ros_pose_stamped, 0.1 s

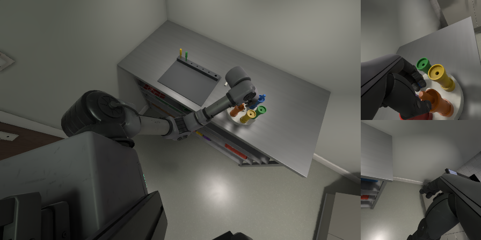R 486 -386 1225, 0 0 -100, 100 0 0, 96, tips 15 -12 123, 26 105 124, 5 106 125, -16 106 122, -40 102 103. L 607 227 1030, 4 1 -100, -94 34 -4, 27, tips 15 -26 124, 22 -68 125, 5 -68 125, -11 -40 65, -27 -37 58. Base. Head 69 69. Camera 180 52 1613, 13 34 -93, 93 -36 0
right_pose: {position: {x: 0.4858, y: -0.3861, z: 1.2253}, orientation: {x: 0.707, y: 0.707, z: 0.000, w: 0.000}}
right_gripper: {position: 0.0960}
right_thumb: {thumb_x: 0.0150, thumb_y: -0.0121, thumb_z: 0.1231}
right_index: {index_x: 0.0259, index_y: 0.1054, index_z: 0.1244}
right_middle: {middle_x: 0.0050, middle_y: 0.1063, middle_z: 0.1253}
right_ring: {ring_x: -0.0161, ring_y: 0.1062, ring_z: 0.1217}
right_little: {little_x: -0.0397, little_y: 0.1020, little_z: 0.1032}
left_pose: {position: {x: 0.6074, y: 0.2270, z: 1.0305}, orientation: {x: -0.576, y: 0.817, z: -0.010, w: 0.020}}
left_gripper: {position: 0.0266}
left_thumb: {thumb_x: 0.0149, thumb_y: -0.0261, thumb_z: 0.1245}
left_index: {index_x: 0.0223, index_y: -0.0676, index_z: 0.1251}
left_middle: {middle_x: 0.0050, middle_y: -0.0678, middle_z: 0.1255}
left_ring: {ring_x: -0.0113, ring_y: -0.0401, ring_z: 0.0646}
left_little: {little_x: -0.0270, little_y: -0.0375, little_z: 0.0584}
base: {forward: 0.0000, left: 0.0000, turn_left: 0.000}
head: {pan: 1.199, tilt: 1.199}

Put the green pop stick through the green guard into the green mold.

right_pose: {position: {x: 0.4858, y: -0.3860, z: 1.2253}, orientation: {x: 0.707, y: 0.707, z: 0.000, w: 0.000}}
left_pose: {position: {x: 0.6045, y: 0.2417, z: 1.0580}, orientation: {x: -0.583, y: 0.812, z: -0.011, w: 0.018}}
left_gripper: {position: 0.0304}
left_thumb: {thumb_x: 0.0153, thumb_y: -0.0239, thumb_z: 0.1245}
left_index: {index_x: 0.0223, index_y: -0.0690, index_z: 0.1251}
left_middle: {middle_x: 0.0050, middle_y: -0.0696, middle_z: 0.1255}
left_ring: {ring_x: -0.0113, ring_y: -0.0399, ring_z: 0.0659}
left_little: {little_x: -0.0273, little_y: -0.0375, little_z: 0.0587}
base: {forward: 0.0001, left: -0.0002, turn_left: 0.000}
